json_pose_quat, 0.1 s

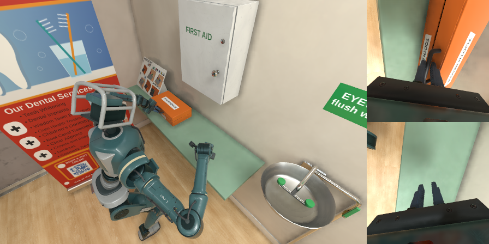R 416 -294 123, 41 24 -88, 77 43 47, 20. L 425 313 72, 64 0 -77, 77 1 64, 13. Base. Camera -4 -684 935, 41 60 -69, 81 -59 -4
{"right": {"position": [0.416, -0.294, 0.123], "rotation": [0.119, 0.487, 0.838, 0.213], "gripper": 0.020}, "left": {"position": [0.425, 0.313, 0.072], "rotation": [0.242, 0.662, 0.668, 0.240], "gripper": 0.013}, "base": [0.000, 0.000, 0.000]}

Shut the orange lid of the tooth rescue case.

{"right": {"position": [0.417, -0.294, 0.122]}, "left": {"position": [0.425, 0.313, 0.071]}}
